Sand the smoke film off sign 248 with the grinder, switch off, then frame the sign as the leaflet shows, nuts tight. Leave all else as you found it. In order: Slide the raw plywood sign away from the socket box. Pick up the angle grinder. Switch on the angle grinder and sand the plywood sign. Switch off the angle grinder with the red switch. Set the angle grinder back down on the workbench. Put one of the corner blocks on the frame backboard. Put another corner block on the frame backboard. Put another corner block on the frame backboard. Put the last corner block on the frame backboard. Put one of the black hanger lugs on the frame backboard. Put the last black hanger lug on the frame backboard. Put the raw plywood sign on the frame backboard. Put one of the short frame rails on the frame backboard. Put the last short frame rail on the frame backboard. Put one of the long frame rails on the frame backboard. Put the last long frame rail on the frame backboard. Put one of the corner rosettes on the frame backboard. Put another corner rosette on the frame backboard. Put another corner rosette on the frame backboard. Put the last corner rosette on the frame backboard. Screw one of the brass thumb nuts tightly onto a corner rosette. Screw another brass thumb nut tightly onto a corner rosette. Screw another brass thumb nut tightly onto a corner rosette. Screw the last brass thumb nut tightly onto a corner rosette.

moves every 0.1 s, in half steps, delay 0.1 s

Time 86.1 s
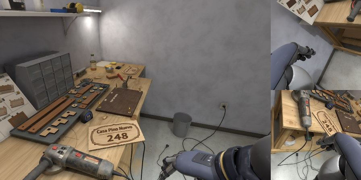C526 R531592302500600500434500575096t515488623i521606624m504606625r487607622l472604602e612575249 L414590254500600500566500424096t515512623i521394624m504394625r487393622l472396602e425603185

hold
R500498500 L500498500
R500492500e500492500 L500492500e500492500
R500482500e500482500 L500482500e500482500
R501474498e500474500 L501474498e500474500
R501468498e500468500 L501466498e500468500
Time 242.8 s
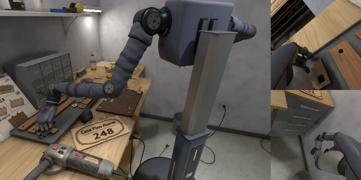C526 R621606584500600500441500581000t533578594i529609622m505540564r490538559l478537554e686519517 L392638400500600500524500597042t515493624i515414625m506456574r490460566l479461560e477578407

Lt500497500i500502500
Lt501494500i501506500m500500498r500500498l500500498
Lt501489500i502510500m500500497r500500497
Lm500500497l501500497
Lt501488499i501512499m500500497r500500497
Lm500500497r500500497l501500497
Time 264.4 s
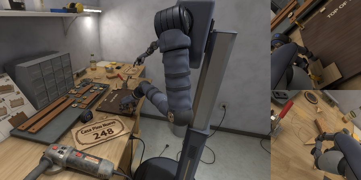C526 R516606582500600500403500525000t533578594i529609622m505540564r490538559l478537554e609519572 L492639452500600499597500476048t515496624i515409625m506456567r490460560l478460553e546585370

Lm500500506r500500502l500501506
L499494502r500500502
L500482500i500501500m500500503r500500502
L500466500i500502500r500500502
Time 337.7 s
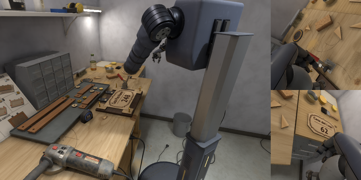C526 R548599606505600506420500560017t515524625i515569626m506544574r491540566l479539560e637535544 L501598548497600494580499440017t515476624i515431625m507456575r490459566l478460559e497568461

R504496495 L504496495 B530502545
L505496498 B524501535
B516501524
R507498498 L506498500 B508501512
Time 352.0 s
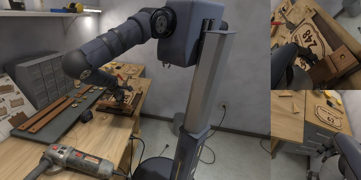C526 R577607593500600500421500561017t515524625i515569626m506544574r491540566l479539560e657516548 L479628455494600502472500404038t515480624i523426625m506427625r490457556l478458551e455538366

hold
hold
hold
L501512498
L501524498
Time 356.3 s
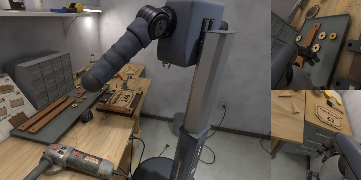C526 R577607593500600500421500561017t515524625i515569626m506544574r491540566l479539560e657516548 L436619494499600499559500420052t515487624i524420625m506420626r490460566l479461560e459563392

L443504554502464501500
L442504552502464501500
L442504552500464500500
L441506553500466500500
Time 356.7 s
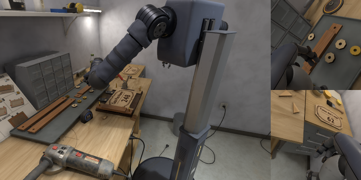C526 R577607593500600500421500561017t515524625i515569626m506544574r491540566l479539560e657516548 L424620506500600499579499439052t515487624i524420625m506420626r490460566l479461560e461569409

L441506553501466503500
L441504553501464503500
L441504553502464501500
L451510542502470501500
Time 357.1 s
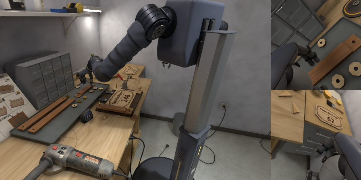C526 R577607593500600500421500561017t515524625i515569626m506544574r491540566l479539560e657516548 L409622519501600500594499466052t515487624i524420625m506420626r490460566l479461560e463566436

L470518525501480503500
L485518512
L495508502499498502500
hold
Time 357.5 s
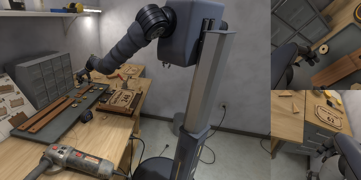C526 R577607593500600500421500561017t515524625i515569626m506544574r491540566l479539560e657516548 L405625523500600500597500475052t515487624i524420625m506420626r490460566l479461560e464564444

hold
hold
L496520499
L494538498502500501500
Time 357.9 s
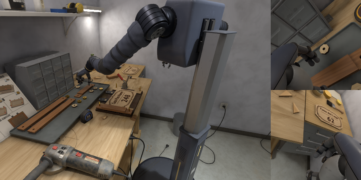C526 R577607593500600500421500561017t515524625i515569626m506544574r491540566l479539560e657516548 L405625523500600500597500475052t515487624i524420625m506420626r490460566l479461560e464564445

L496546499
L496546499
L498534499
L500520500
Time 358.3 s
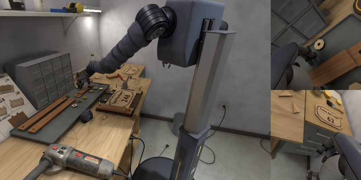C526 R577607593500600500421500561017t515524625i515569626m506544574r491540566l479539560e657516548 L404635523500600500597500475052t515487624i524420625m506420626r490460566l479461560e466563448

L496510501
L494504500500498500500
L496500501
Lt500499500
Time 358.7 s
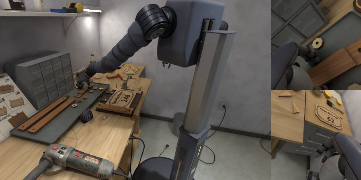C526 R577607593500600500421500561017t515524625i515569626m506544574r491540566l479539560e657516548 L403637523500600500597500476052t515487624i524420625m506420626r490460566l479461560e467562451

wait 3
Lt500493500i500507500m500507500
Lt500488500i500512500m500512500
Lt500488500i500512500m500513500
Lt500498500i500501500m500502500
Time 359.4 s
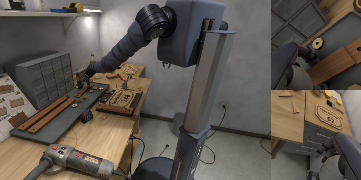C526 R577607593500600500421500561017t515524625i515569626m506544574r491540566l479539560e657516548 L403637523500600501597500476041t515482625i524426626m506426626r490460566l479461560e467562451

Lt501487497i499504498m500505497r500500498l500500499
Lt502475493i499509497m499509495r500500497l500500497
Lt502470492i499513497m499513495l501500497
L500500500t502472492r500500497
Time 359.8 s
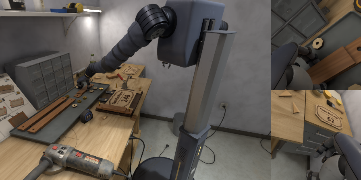C526 R577607593500600500421500561017t515524625i515569626m506544574r491540566l479539560e657516548 L403638523500600500597500476038t515480624i524427625m506427625r490460564l479461558e467562451

Lt502472492i498515497m500515495r500500497l501499497
hold
Lr500500497l500500498
L500498500r500500497l500500498
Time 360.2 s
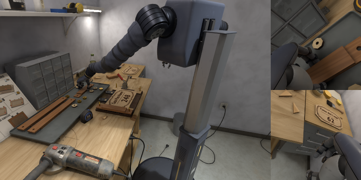C526 R577607593500600500421500561017t515524625i515569626m506544574r491540566l479539560e657516548 L403637523500600501597500476038t515480624i523427625m507427625r490460560l479460554e467562451

L500494500
L500488500
L500480500r500499498l500499499
L500472500
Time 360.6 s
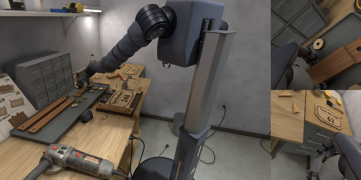C526 R577607593500600500421500561017t515524625i515569626m506544574r491540566l479539560e657516548 L403636523500600500597500476038t515480624i523427625m507427625r491460558l479460553e466562451

L500458500e483502475
L501440498r499499499l500499499e478500471
L500416500
L503404499500502500500
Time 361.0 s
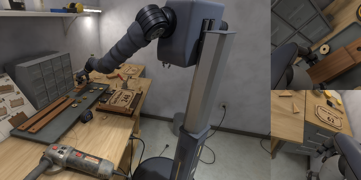C526 R577607593500600500421500561017t515524625i515569626m506544574r491540566l479539560e657516548 L403625523500600501597500476038t515480624i523427625m507427625r490459557l478459552e463563445

L509406499500506500500r500498499
L521424501498512499500
L537452504498522499500
L550478507500530500500
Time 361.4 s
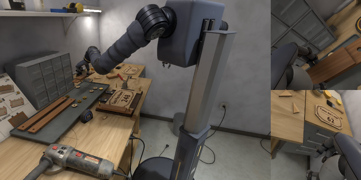C526 R577607593500600500421500561017t515524625i515569626m506544574r491540566l479539560e657516548 L406606523499600500595501469038t515480624i523427625m507427625r490457556l478459551e460562440

L557490507501534498500
L559494506501536498500
L562494505500538500500e496506469
L564496505500538500500e495502473
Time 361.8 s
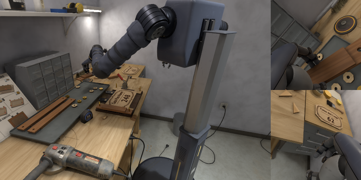C526 R577607593500600500421500561017t515524625i515569626m506544574r491540566l479539560e657516548 L419604524500600501584501445038t515480624i523427625m507427625r490457556l478459551e460565433

L563496507501536498500e497504478
R500500500 L561496507501536498500
L561496507500536500500
L561498507500536500500
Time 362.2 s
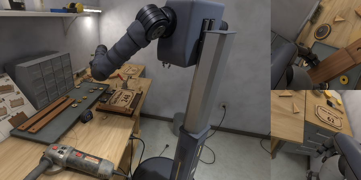C526 R577607593500600500421500561017t515524625i515569626m506544574r491540566l479539560e657516548 L433603526500600501565501424038t515480624i523427625m507427625r490457556l478459551e459566428

L561500507500536500500
L561500507500536500500
L561500507499538497500
L562500505499538497500
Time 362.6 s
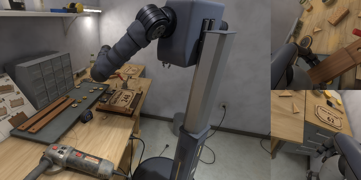C526 R577607593500600500421500561017t515524625i515569626m506544574r491540566l479539560e657516548 L447603528499600500541501409038t515480624i523427625m507427625r490457556l478459551e459566425

L561502507500536500500
L561504507500536500500
L561504507501536498500
L561504507501536498500
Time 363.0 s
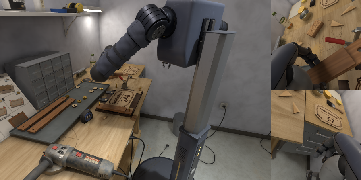C526 R577607593500600500421500561017t515524625i515569626m506544574r491540566l479539560e657516548 L461604529499600500513500401038t515480624i523427625m507427625r490457556l478459551e459566425

L561504507500536500500
L561506507500536500500
L557514505501532498500
L545534505501526498500
